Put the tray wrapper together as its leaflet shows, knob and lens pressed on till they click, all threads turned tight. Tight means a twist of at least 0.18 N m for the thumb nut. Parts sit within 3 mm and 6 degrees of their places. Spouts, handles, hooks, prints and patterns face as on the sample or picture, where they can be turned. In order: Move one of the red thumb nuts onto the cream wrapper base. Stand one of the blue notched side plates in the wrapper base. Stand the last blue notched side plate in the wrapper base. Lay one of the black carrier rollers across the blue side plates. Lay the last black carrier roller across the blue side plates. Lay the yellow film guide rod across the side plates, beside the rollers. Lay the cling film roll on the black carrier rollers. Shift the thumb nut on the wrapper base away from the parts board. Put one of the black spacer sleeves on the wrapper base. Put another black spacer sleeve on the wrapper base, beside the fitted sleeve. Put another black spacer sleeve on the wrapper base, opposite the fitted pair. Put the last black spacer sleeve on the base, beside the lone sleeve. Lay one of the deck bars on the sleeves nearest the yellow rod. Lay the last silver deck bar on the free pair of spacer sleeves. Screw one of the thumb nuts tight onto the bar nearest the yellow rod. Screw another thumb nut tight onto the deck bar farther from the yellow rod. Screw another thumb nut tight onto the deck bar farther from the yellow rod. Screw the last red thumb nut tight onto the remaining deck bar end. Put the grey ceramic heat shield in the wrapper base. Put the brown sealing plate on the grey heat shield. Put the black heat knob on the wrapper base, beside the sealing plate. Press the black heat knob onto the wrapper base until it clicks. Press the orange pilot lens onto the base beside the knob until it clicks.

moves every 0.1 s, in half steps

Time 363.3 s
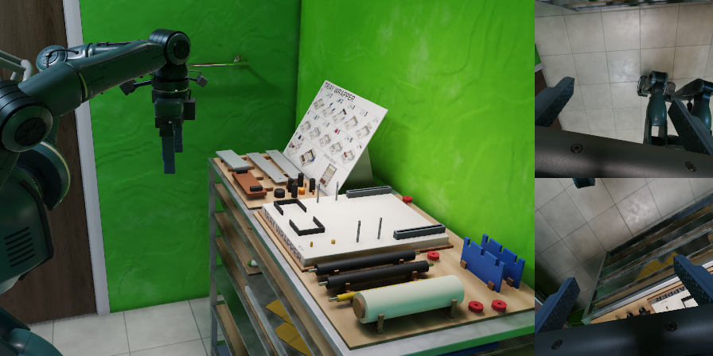C522 R456594496500600500497500600110e407557442 L438611594500600500503500400110e364569602

hold
B502500503
B506499510
B511497519
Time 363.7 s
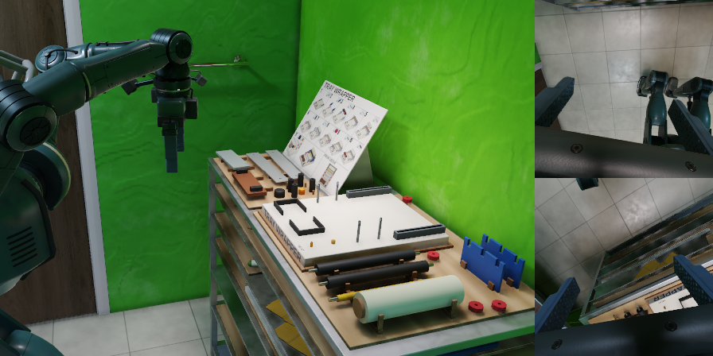C522 R457594498500600500495500600110e409557442 L437611596500600500505500400110e364569603

B517496529
B523496538
B528495546
B532495554
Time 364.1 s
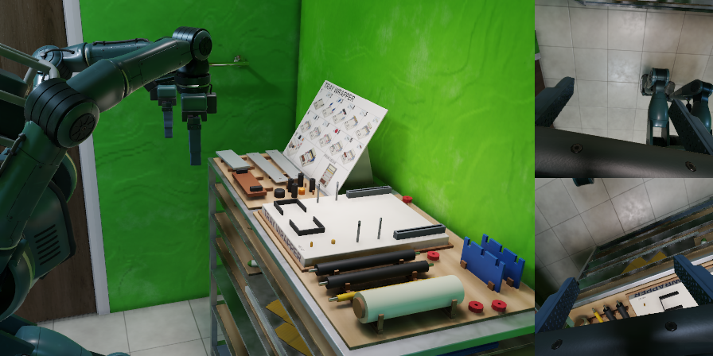C522 R465594507500600500485500599110e423557447 L435611602500600500515500401110e360569602

B536494561
B539494567
B542493572
B545493575
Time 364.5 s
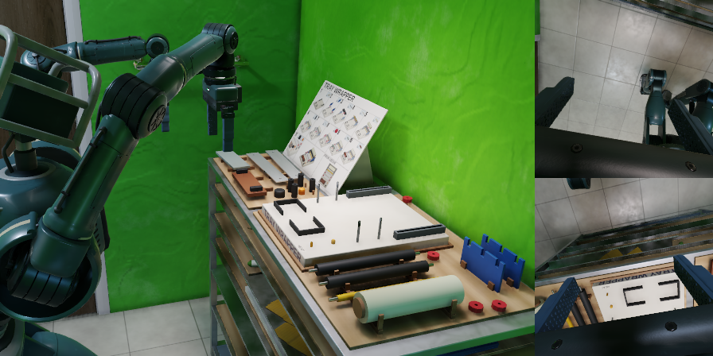C522 R477594531500600500463500593110e447557461 L426611617500600500537500407110e355569600

B547493578
B547493580
B547493580
B547493579
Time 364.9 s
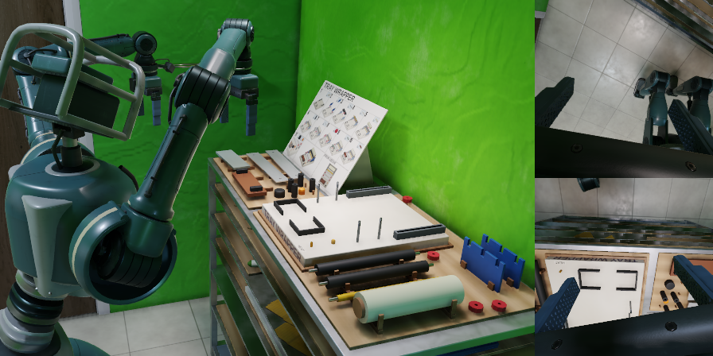C522 R484594558500600500442500581110e472557483 L414611629500600500558500419110e349569596

B546494577
B544494575
B541494570
B538493565
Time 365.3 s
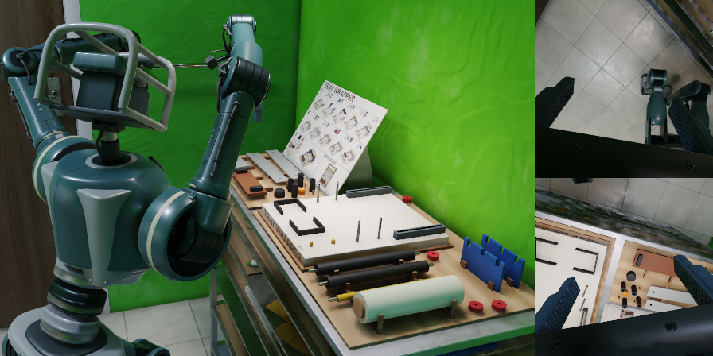C522 R485594585500600500425500566110e489557509 L400611639500600500575500434110e344569591

B534494557
B530495550
B525496543
B520496535
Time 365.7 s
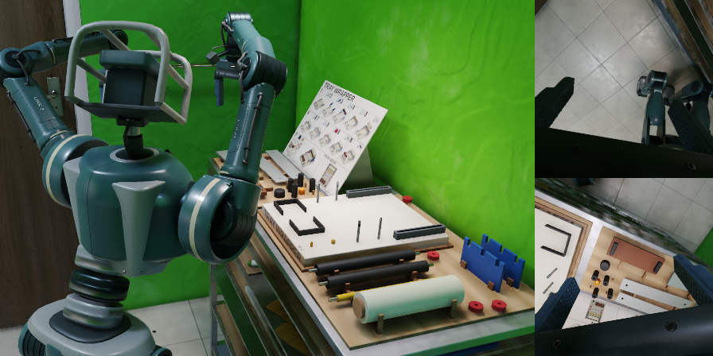C522 R482594602500600500416500555110e498557529 L390611643500600500584500445110e342569587

B515497526
B509498516
hold
hold
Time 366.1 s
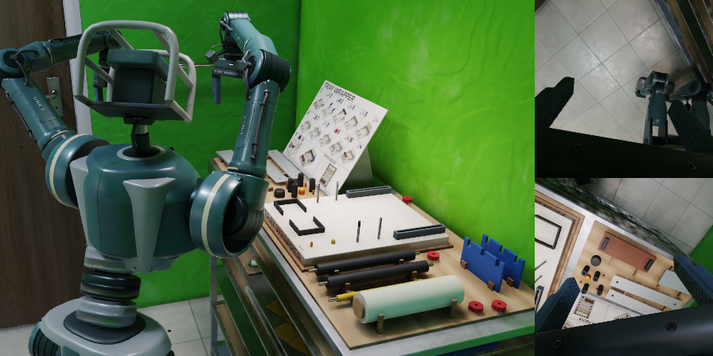C522 R480594606500600500414500551110e500557536 L387611643500600500586500449110e341569586

hold
hold
hold
R495508489501504497500
R492522477501508497500e516490477
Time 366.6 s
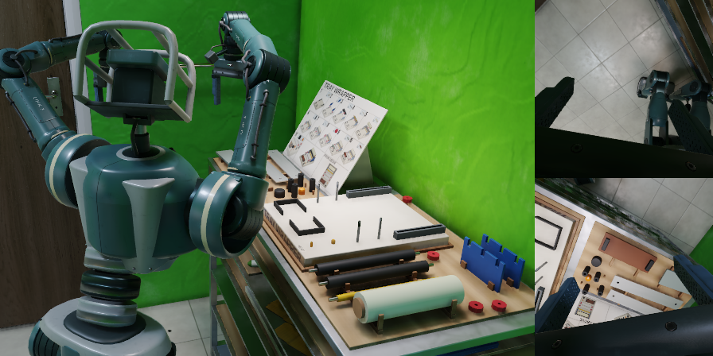C522 R480595605501600501415500552110e500557535 L388611643500600500586500449110e341569586

R505542464504516494500e537490465
R529558458504524489460e558496460
R558560464505524491460e575508467
R585554478505522491460e572514471
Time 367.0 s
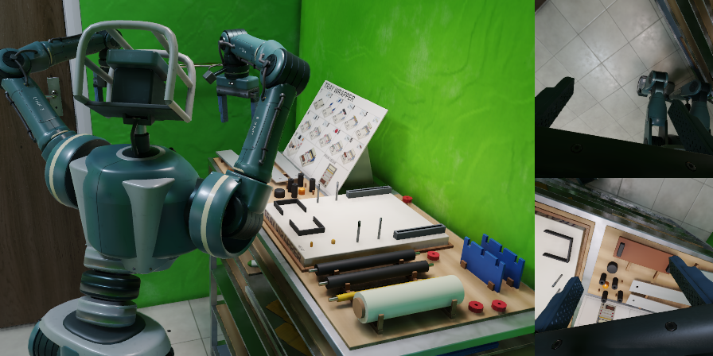C522 R486606597507600503424503565096e512556527 L387611643500600500586500449110e341569586

R600548491503520492460e569522477
R602544497504518494460e567528482
R603542498504516494462
R605540498504516494500e557530480
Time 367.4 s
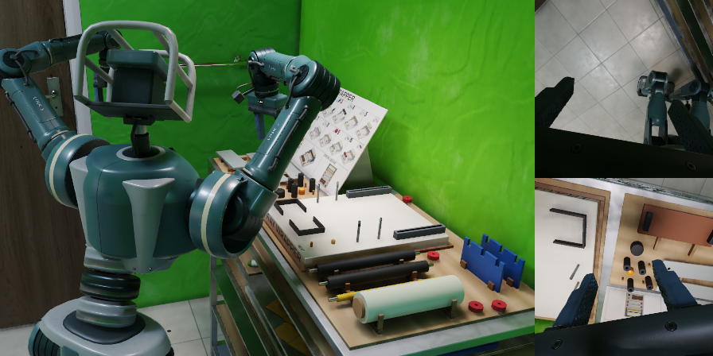C522 R505615596512599505433505574064e526562522 L388611643500600500586500449110e341569586

R602540497506516493500e558534482
R603542498506516493500
R603540498506516493500e548536484
R603540498506516493500e548540484
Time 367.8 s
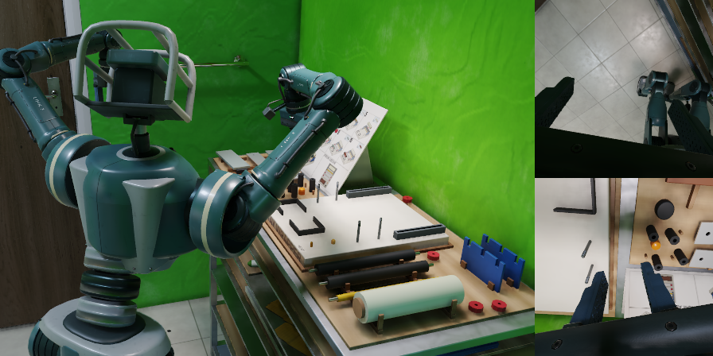C522 R531625595518598506444505583040e538569518 L388611643500600500586500449110e341569586

R603540498506516493500e549546486
R604538500506516493500e545548488
R605536502506514495500e536544492
R605534506506514495500e533546496
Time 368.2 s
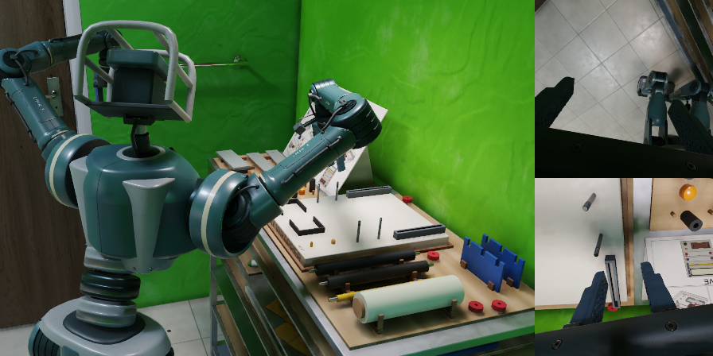C522 R553633595523597508454503589040e547579516 L388611643500600500586500449110e341569586

R605530508505512496500e528544503
R606528510505510496500
R606524515505510496500
R606522519505508496500
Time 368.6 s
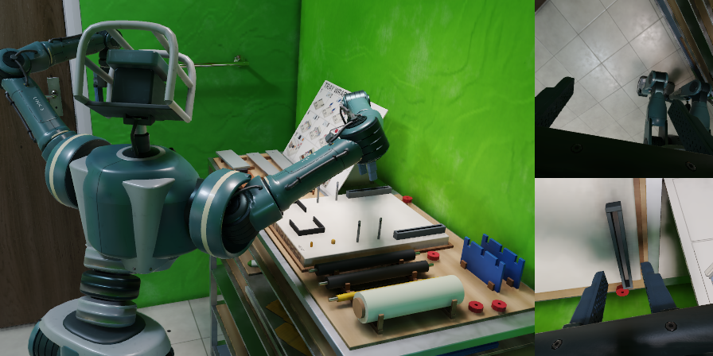C522 R577640597526596509462502592040e552588518 L388611643500600500586500449110e341569586

R605520522503508496500
R605520522503506496500
R591522520503506496500
R574524516503504496500
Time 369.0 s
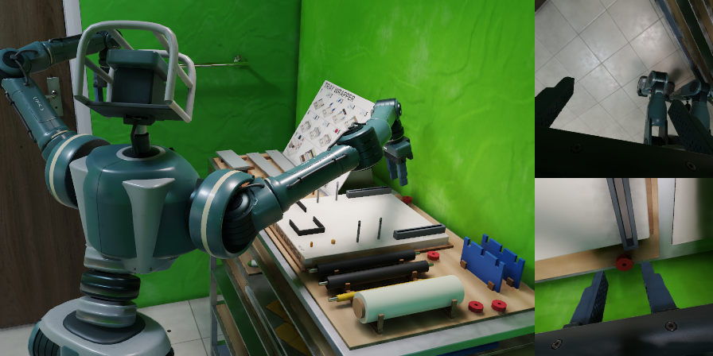C522 R597644600528595509466501594040e551596528 L388611643500600500586500449110e341569586

R548522513504502498500
R524518509
R509510505
hold
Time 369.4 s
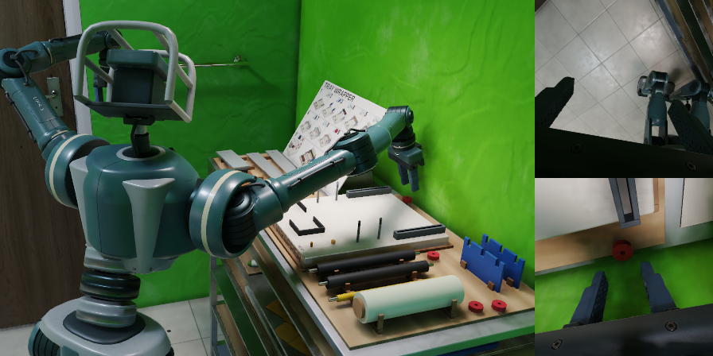C522 R606649602529595510468500595040e551600533 L388611643500600500586500449110e341569586

hold
hold
R498510501499502498500
R496522500
R496538500
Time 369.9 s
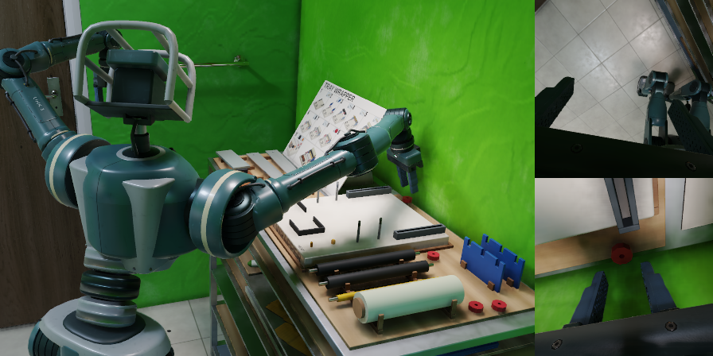C522 R605651602530595510469500595040e551601532 L388611643500600500586500449110e341569586

R500544500
R501538502
R500524500
R500510500
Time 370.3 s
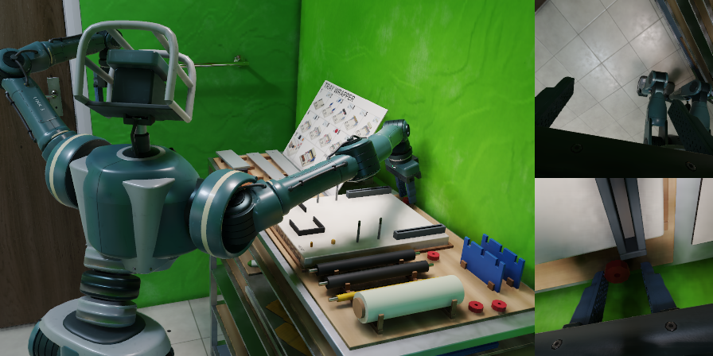C522 R605659602530595510469500595040e552604532 L388611643500600500586500449110e341569586

R500504500
hold
R498500501500500500476
hold
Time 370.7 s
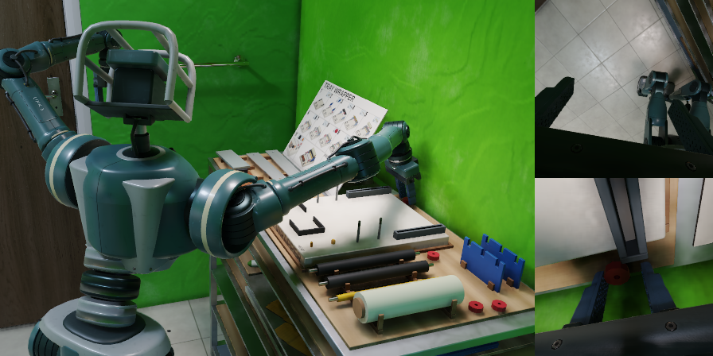C522 R605659602530595510469500595036e552604532 L388611643500600500586500449110e341569586

R500500500
hold
hold
hold
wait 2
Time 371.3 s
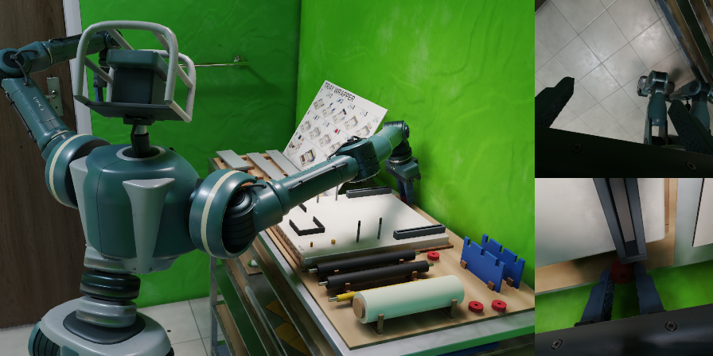C522 R605659602530595510469500595025e552604532 L388611643500600500586500449110e341569586

R499486498
R496468497
R486442493500502500500
R473426484500504500500e496450473
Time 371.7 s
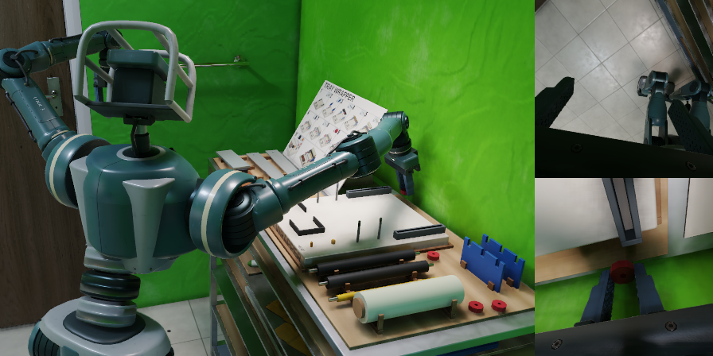C522 R603650601530595510470500595025e552601530 L388611643500600500586500449110e341569586

R449430471501508502500e505448449
R428446459501512502500e513462432
R415468451500514500500
R409486447498516501500
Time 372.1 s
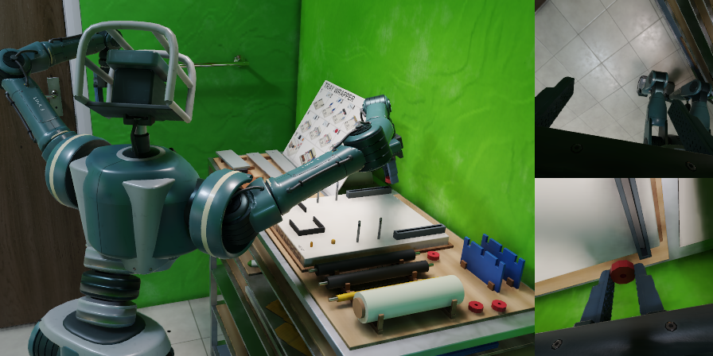C522 R587640592531595508478499598025e554591517 L388611643500600500586500449110e341569586

R407500446499516503500
R407506446499516503500
R405506447499516503500
R405506447499516503500
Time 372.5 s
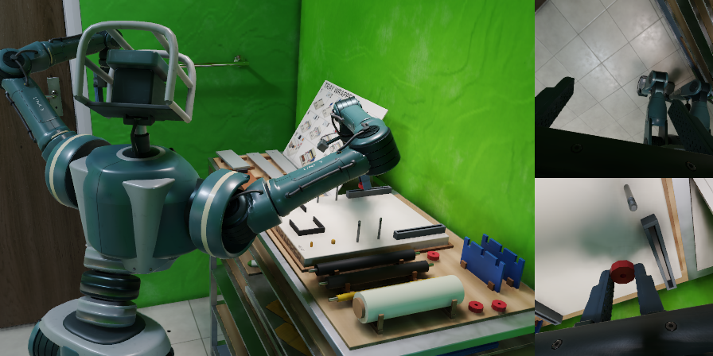C522 R567641581531595504490499599025e555588505 L388611643500600500586500449110e341569586

R405506447498516501500e496486469
R407506446500516500500e493482477
R405506447498516501500e493484481
R405506447499516503500e492486488
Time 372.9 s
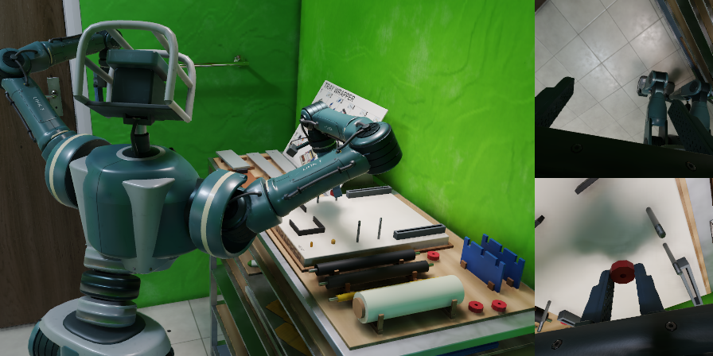C522 R546642570531595500501499600025e554585499 L388611643500600500586500449110e341569586

R405508447499516503500e490484493
R407508448500516500500e489480501
R417512455500514500500e488480508
R432518463498512501500e490482511
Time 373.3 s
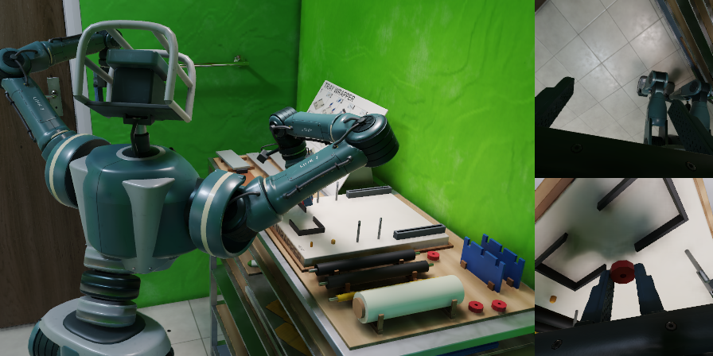C522 R528644559532595497512499599025e552581499 L388611643500600500586500449110e341569586

R456520476499508503500
R476516487
R490510493
hold
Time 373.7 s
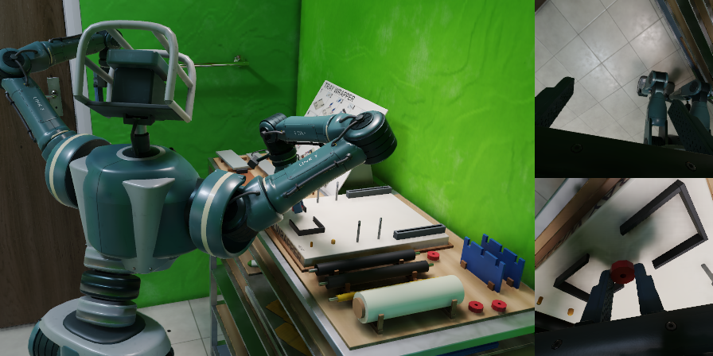C522 R523647557531595496515499599025e551580500 L388611643500600500586500449110e341569586

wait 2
R501502502
R503504501
R503506501498502501500
R503508501
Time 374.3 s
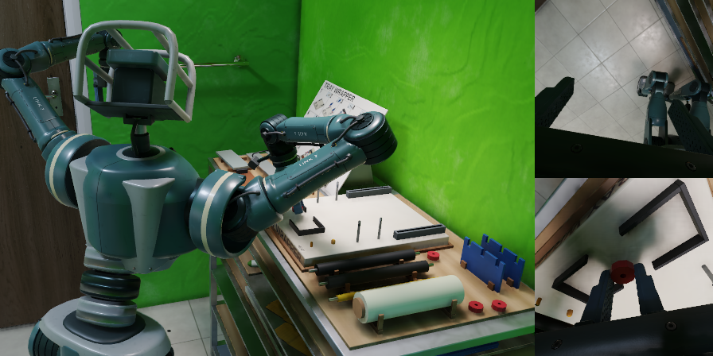C522 R524648557530595496515500599025e551581500 L388611643500600500586500449110e341569586

R500510500500500500500
R500510500
R500510500
R500510500
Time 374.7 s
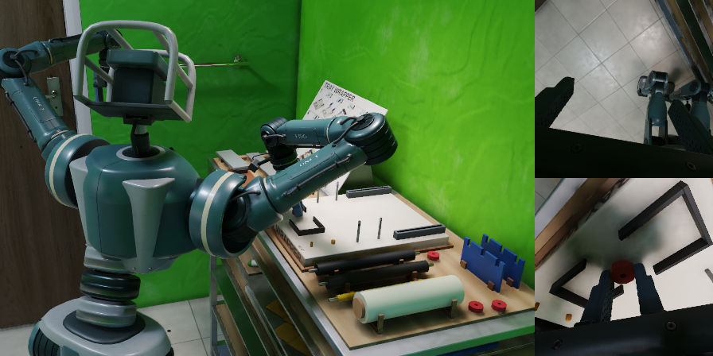C522 R524650557530595496515500599025e552582501 L388611643500600500586500449110e341569586

R500508500
R500508500
R500506500
hold
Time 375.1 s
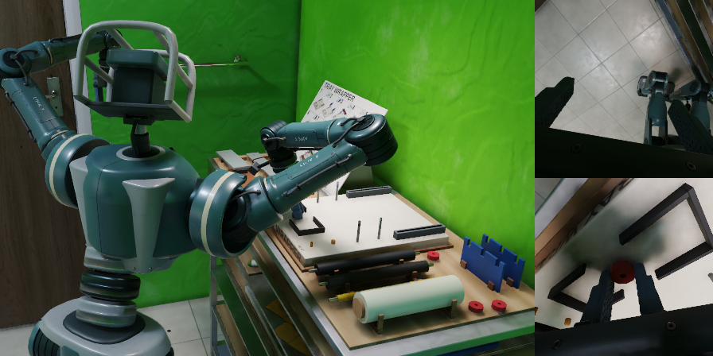C522 R524651557530595496515500599025e552582502 L388611643500600500586500449110e341569586

hold
R500500500500500500512
hold
hold
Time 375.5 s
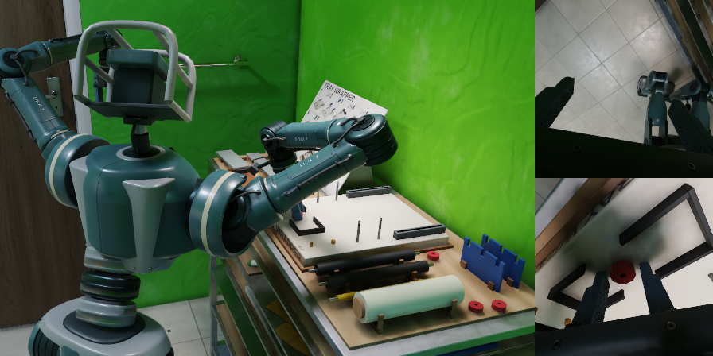C522 R524652557530595496515500599037e552582502 L388611643500600500586500449110e341569586

hold
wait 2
R500486500
R505470497500502500500
R522450490503506501500
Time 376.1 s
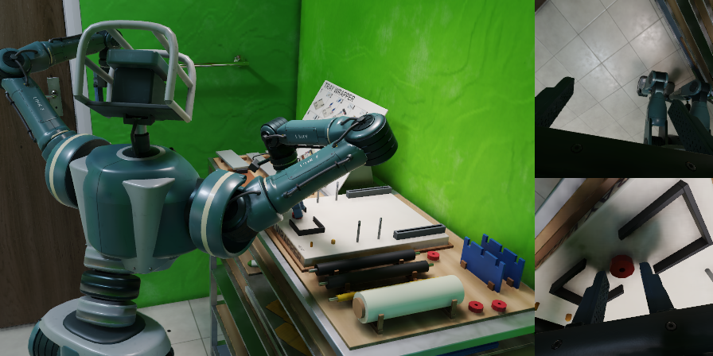C522 R524648557530595495516500599037e552582500 L388611643500600500586500449110e341569586

R542436481505512502497e503504439
R563444470507518501500e508520423
R579462461507522501500e516544422
R591480458508526503500e518560421
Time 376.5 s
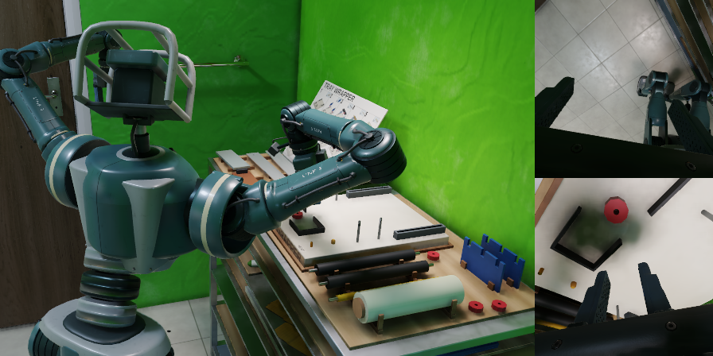C522 R534638552529596497525496597034e554587485 L387611643500600500586500449110e341569586

R596490455510528502500
R596494455510526502500
R596496455508526503500
R596498455508528503500
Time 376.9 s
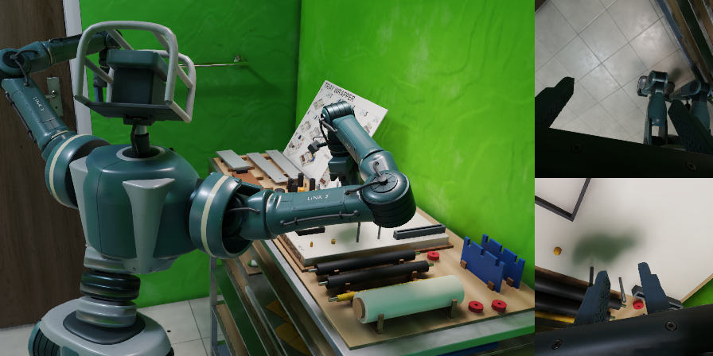C522 R555635542525597499544490589034e556602470 L388611643500600500586500449110e341569586

R596498455508528503500
R596496455508528503500
R597496457508528503500
R597496457508528503500
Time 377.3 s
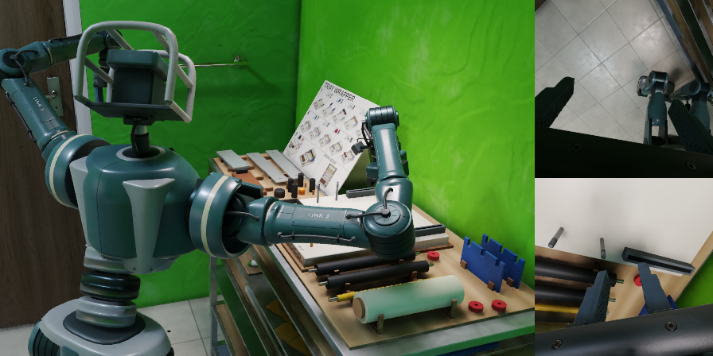C522 R578635531521598500564486576034e556613464 L388611643500600500586500449110e341569586

R599496456508528503500
R596498455507528501500
R597496457505528502500
R597496457506528504500
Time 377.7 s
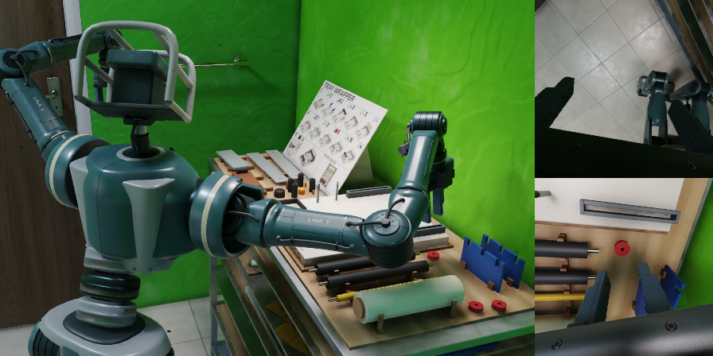C522 R598634521518598502579485560034e556615463 L388611643500600500586500449110e341569586

R597496457506528504500
R597498457505526502500
R596498460505526502500
R585502465505524502500
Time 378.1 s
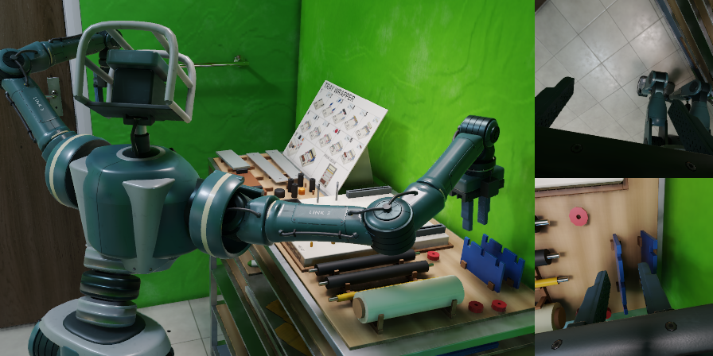C522 R619634511514599503590486542034e557610467 L388611643500600500586500449110e341569585

R570508470504520500500
R546512481502514499500
R527512492
R513508499499502498500
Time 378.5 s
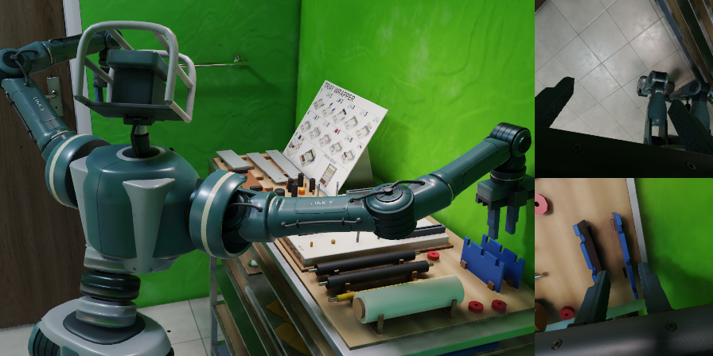C522 R629636506513599504594486532034e558607473 L388611643500600500586500449110e341569585

hold
hold
R501514502
R502530504
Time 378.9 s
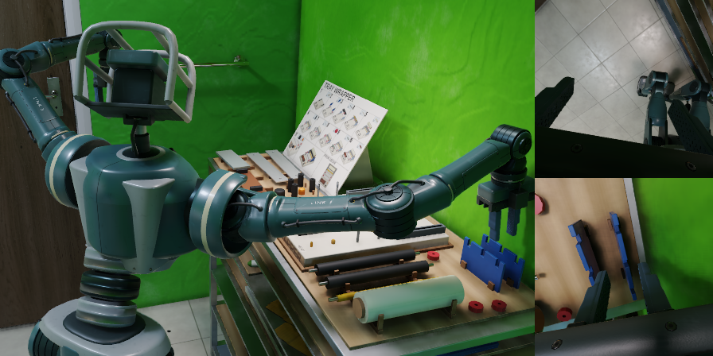C522 R630637506514599504594486532034e559607473 L388611643500600500586500449110e341569586

R501544502
R500550500503500501500
R500542500
R500530500500500500500
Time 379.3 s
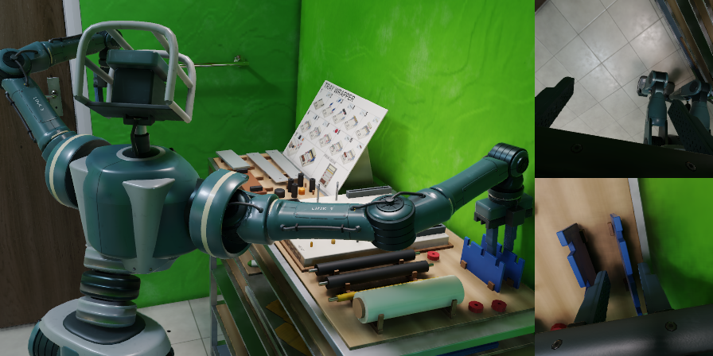C522 R630647507513599505594486531034e558612470 L388611643500600500586500449110e341569586

hold
R500504500
R500500500
R500500500500500500466
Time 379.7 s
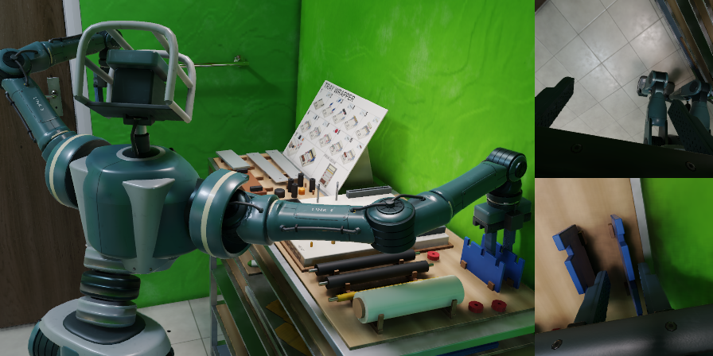C522 R630649507514599504594486532034e558613470 L388611643500600500586500449110e341569586

hold
hold
hold
hold
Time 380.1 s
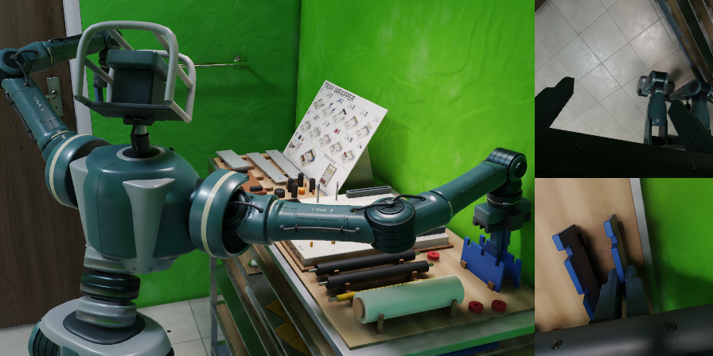C522 R630649507514599504594486532006e558613470 L388611643500600500586500449110e341569586

hold
hold
hold
R498486501
R496468502
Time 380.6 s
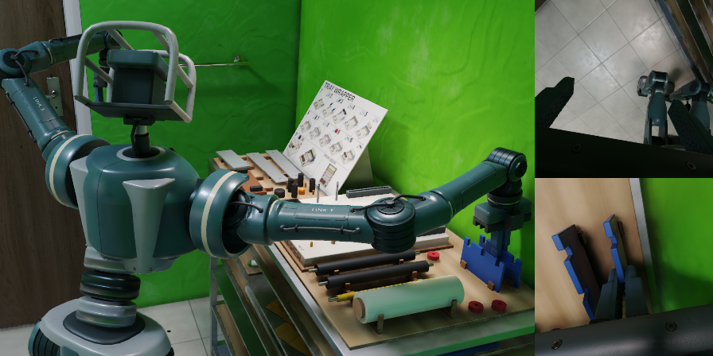C522 R630649507514599504594486532006e558612470 L388611643500600500586500449110e341569586

R492438512500494500500e501468517
R485420525498488501500e498456525
R472424544496478500500
R462444560494470501500
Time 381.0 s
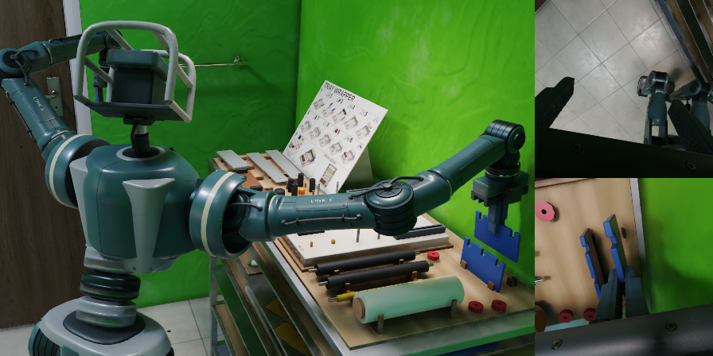C522 R627634512513599504591486540006e558605474 L387611643500600500586500449110e341569586

R456468571495464503500
R455486574495464503500
R455498574495464503500
R455500574496464502500
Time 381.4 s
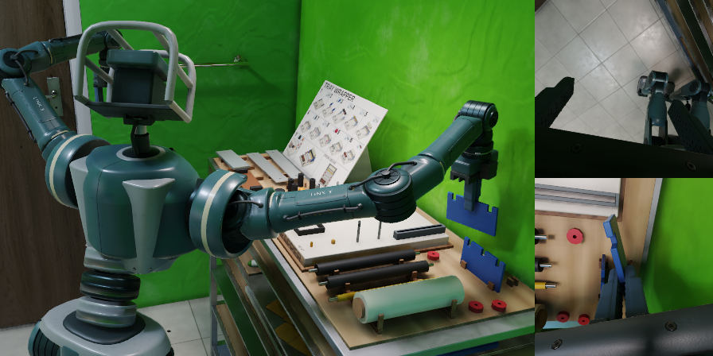C522 R617630528510599503577490563006e559601480 L388611643500600500586500449110e341569586

R453500575496462502500
R455500574496464502500
R455502574497464504500
R454502572497464504500e497478537
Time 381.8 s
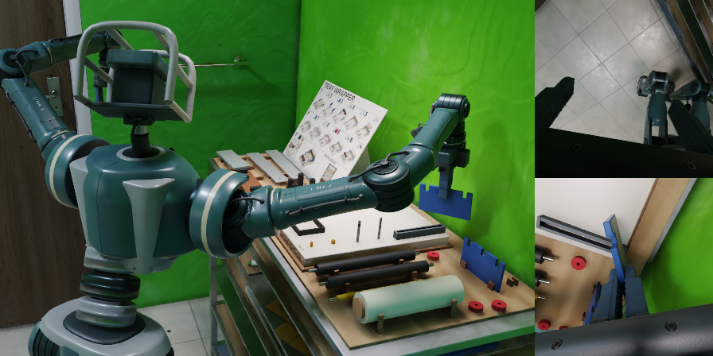C522 R609630542509600503559493580006e559599487 L388611643500600500586500449110e341569586

R456500571496464502500e496480539
R455498574496462502500e497484546
R455502574497462504500e496488548
R454502572497464504500e493486552
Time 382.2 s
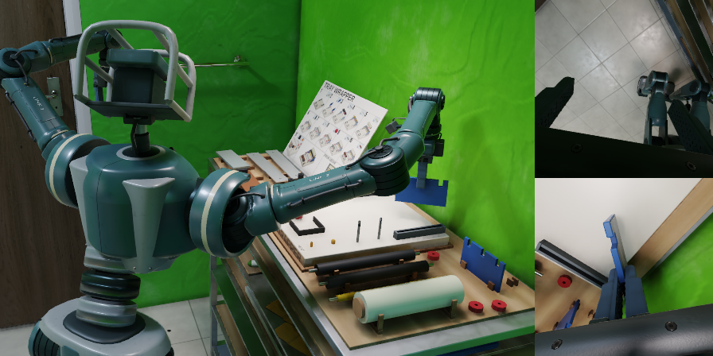C522 R598630560506600502531497595006e559595496 L388611643500600500586500449110e341569586

R454500572499464503500
R457500573498464501500
R457500573498464501500
R454502572497464504500
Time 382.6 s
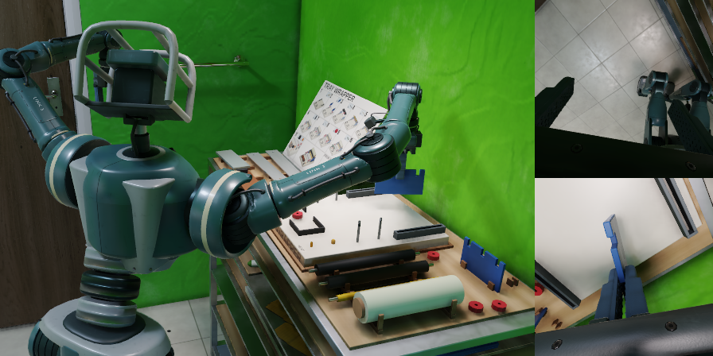C522 R589631574504600501507499600006e556593509 L388611643500600500586500449110e341569585

R454502572497464504500
R456504571499464503500
R462508564501468502500
R467512553499474503500
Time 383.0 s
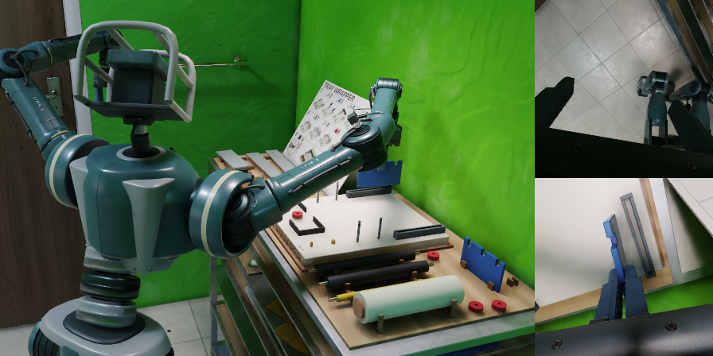C522 R579632590501600500480500598006e553593523 L388611643500600500586500449110e341569585

R478514534499482503500
R487514519500490500500
R496510506
hold
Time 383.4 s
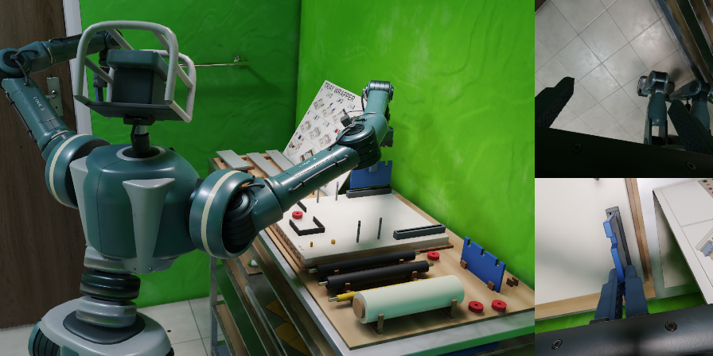C522 R575635597501600500469500595006e551594527 L388611643500600500586500449110e341569586

hold
R500498500
hold
R500502500
R497506499
R497510499
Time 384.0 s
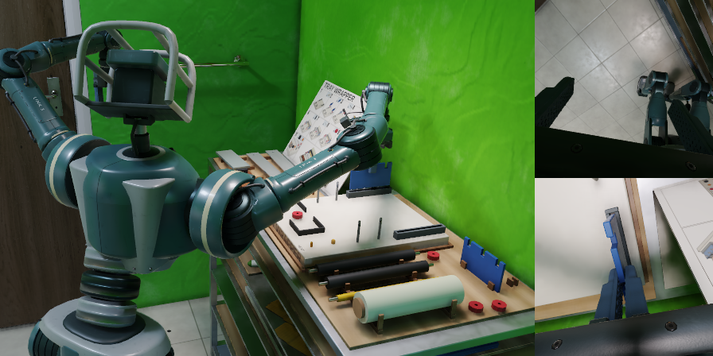C522 R575636597501600500469500595006e551595527 L388611643500600500586500449110e341569586

R500510500
R502510499
R499510498
R500510500
